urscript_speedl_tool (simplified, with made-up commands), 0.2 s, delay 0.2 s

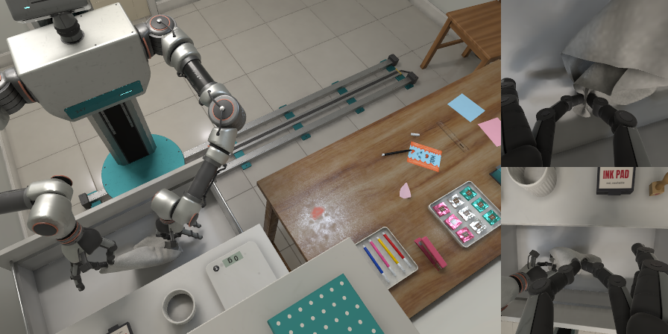R -391 961 238, 23 95 -21, -81 6 -59, 0, tips 0 -15 144, 23 77 145, 0 2 146, -23 87 141. L -275 1222 398, -11 99 -12, -97 -13 -19, 1, tips 0 11 145, 23 -99 132, 0 -7 144, -23 -99 132. Base. Camera 1857, 1 87 49, 100 -1 0

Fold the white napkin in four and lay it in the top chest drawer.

right: speedl(in_tool([0.023, 0.033, 0.124, -0.03, 0.29, -0.03]), a=5)
right: rq_move(255)
right: set_thumb([0.000, 0.000, 0.000])
right: set_index([0.000, 0.000, 0.000])
right: set_middle([0.000, 0.000, 0.000])
right: set_ring([0.000, 0.000, 0.000])
left: speedl(in_tool([0.000, 0.000, 0.000, 0.00, 0.00, 0.00]), a=5)
left: rq_move(255)
left: set_thumb([0.000, 0.000, 0.000])
left: set_index([0.000, 0.000, 0.000])
left: set_middle([0.000, 0.000, 0.000])
left: set_ring([0.000, 0.000, 0.000])
set_base([0.000, 0.000, 0.00])
